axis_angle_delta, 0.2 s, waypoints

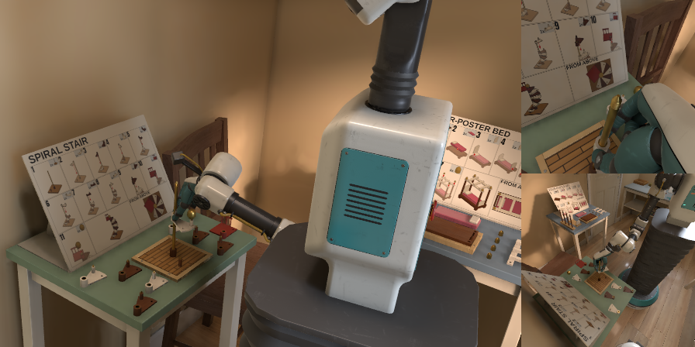R 481 -336 135, 40 19 -90, 42 -91 0, 5, tips 15 31 124, 16 58 126, 6 44 66, -10 41 59, -22 41 53. Base. Camera -84 852 872, 26 -87 -42, -94 -33 10

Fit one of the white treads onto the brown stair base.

position: 0.0 0.0 -4.5; rotation: -0.17 -0.93 -0.33 0.1; gripper: 0.0; thumb: 0.1 0.7 -0.1; index: 0.1 -0.6 -0.2; middle: 0.0 0.0 0.0; ring: 0.0 0.0 0.0; little: 0.0 0.0 0.0
base: 0.0 0.0 0.0
